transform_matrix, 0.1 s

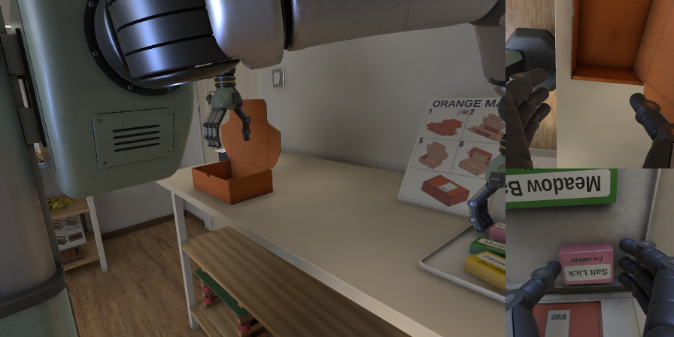R 655 -385 30, 1 -1 -100, 2 100 -1, 67, tips 0 -43 145, 23 41 147, 0 42 147, -23 42 146. L 430 234 193, 1 0 -100, 100 0 1, 95, tips 0 57 145, 23 -56 146, 0 -56 147, -23 -56 147. Base. Camera -72 -532 326, 58 78 -24, 79 -61 -7
right matrix: -1.000 0.023 0.008 0.655 0.023 1.000 -0.008 -0.385 -0.009 -0.008 -1.000 0.030; gripper: 0.067; thumb: 0.000 -0.043 0.145; index: 0.023 0.041 0.147; middle: 0.000 0.042 0.147; ring: -0.023 0.042 0.146
left matrix: 0.005 1.000 0.005 0.430 1.000 -0.005 0.000 0.234 0.000 0.005 -1.000 0.193; gripper: 0.095; thumb: 0.000 0.057 0.145; index: 0.023 -0.056 0.146; middle: 0.000 -0.056 0.147; ring: -0.023 -0.056 0.147
base: 0.000 0.000 0.000

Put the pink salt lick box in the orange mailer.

right matrix: -1.000 0.023 0.008 0.655 0.023 1.000 -0.008 -0.384 -0.009 -0.008 -1.000 0.030; gripper: 0.062; thumb: 0.000 -0.039 0.145; index: 0.023 0.037 0.147; middle: 0.000 0.038 0.147; ring: -0.023 0.038 0.146
left matrix: 0.005 1.000 0.005 0.430 1.000 -0.005 0.000 0.234 0.000 0.005 -1.000 0.192; gripper: 0.096; middle: 0.000 -0.056 0.146
